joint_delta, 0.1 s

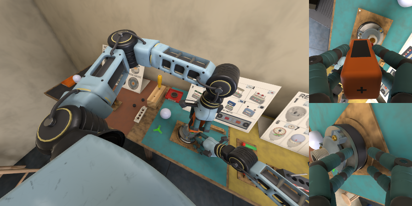R joints 57 42 -91 110 -117 37 -6, 412 11 41, 17 63 -76, -19 -73 -65, 23, tips 18 -20 131, 19 19 131, -19 19 131, -19 -20 131. L joints 104 32 -96 115 -80 86 114, 386 60 229, 1 0 -100, 85 53 1, 34, tips 19 26 130, 19 -25 130, -19 -24 130, -19 27 130. Torso joints 724. Base. Head 41 50. Camera 109 50 617, 48 42 -77, 66 -75 0

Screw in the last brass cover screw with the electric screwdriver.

R500492497490500505500499t500502500i500501501m500500500r500508499 L501499489500496491499485t500472489i501543474m501542475r501454473 B500500500 E499500
